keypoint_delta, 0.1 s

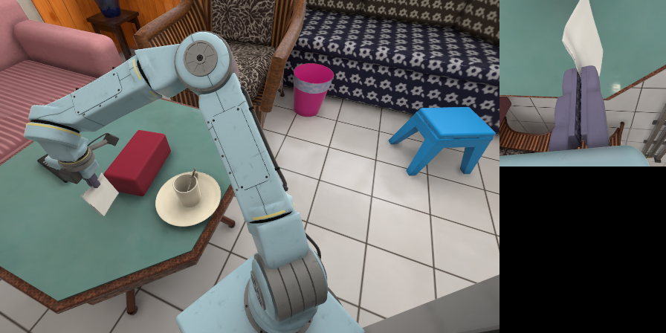R -405 507 375, -12 99 4, 95 13 -27, 2. Base. Camera 1160, 0 76 65, 100 0 0

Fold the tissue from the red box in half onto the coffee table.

R477534465519504493511500495 B500500500
